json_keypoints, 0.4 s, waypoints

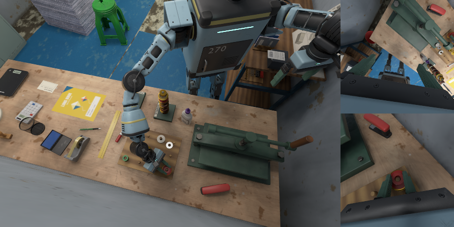R 579 -428 51, 49 51 -71, 73 -69 0, 29. L 427 61 496, 0 0 -100, 0 -100 0, 110. Base. Camera 694 -418 985, -42 7 -91, 20 98 -1
{"right": {"points": [520.9, -489.7, 135.4, 561.8, -411.3, 50.7, 597.1, -444.6, 50.8]}, "left": {"points": [427.0, 60.5, 615.9, 426.8, -4.3, 495.8, 426.8, 125.7, 496.0]}, "base": [0.0, 0.0, 0.000]}

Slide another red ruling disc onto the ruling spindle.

{"right": {"points": [519.8, -488.9, 164.9, 563.6, -413.2, 80.2, 593.2, -441.2, 80.3]}, "left": {"points": [426.9, 60.6, 616.0, 426.8, -4.3, 495.9, 426.8, 125.7, 496.0]}}
